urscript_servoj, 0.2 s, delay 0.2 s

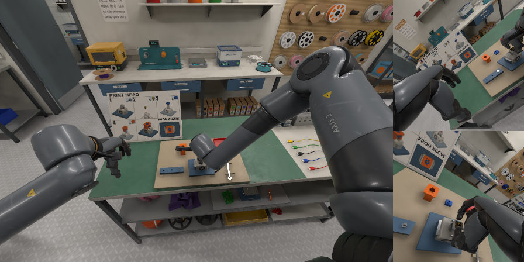R joints 105 46 -135 114 46 -53 138, 570 -144 100, -1 0 -100, 90 -43 -1, 9, tips 18 29 108, 25 64 109, 6 44 75, -13 40 66. L joints 26 63 -30 142 42 -87 57, 483 158 262, 0 0 -100, -99 15 0, 69, tips 17 -4 124, 27 -89 125, 6 -90 125, -13 -40 66. Torso joints 757. Camera 133 -19 667, 73 -17 -66, -22 -98 0
servoj([1.8360, 0.8089, -2.3649, 1.9960, 0.7954, -0.9283, 2.4081]) # right
rq_move(232) # right
set_thumb([0.018, 0.029, 0.108]) # right
set_index([0.025, 0.064, 0.109]) # right
set_middle([0.006, 0.044, 0.075]) # right
set_ring([-0.013, 0.040, 0.066]) # right
servoj([0.4570, 1.1044, -0.5161, 2.4865, 0.7349, -1.5133, 1.0022]) # left
rq_move(73) # left
set_thumb([0.017, -0.004, 0.124]) # left
set_index([0.027, -0.089, 0.125]) # left
set_middle([0.006, -0.090, 0.125]) # left
set_ring([-0.013, -0.040, 0.066]) # left
set_torso([0.757])

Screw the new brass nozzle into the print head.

servoj([1.6741, 1.0805, -2.3078, 1.8993, 0.2778, -0.3429, 1.7891]) # right
rq_move(231) # right
set_ring([-0.013, 0.040, 0.067]) # right
servoj([0.4546, 1.1056, -0.5164, 2.4846, 0.7334, -1.5104, 1.0004]) # left
set_index([0.028, -0.089, 0.125]) # left
